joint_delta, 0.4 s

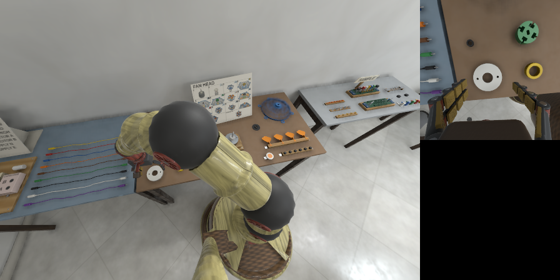R joints -56 17 25 96 0 41 56, 345 462 79, 0 0 -100, 0 -100 0, 110. Torso joints 156. Base. Camera 42 187 831, 51 -8 -86, -15 -99 0

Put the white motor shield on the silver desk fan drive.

R500497500500500502500500 T467
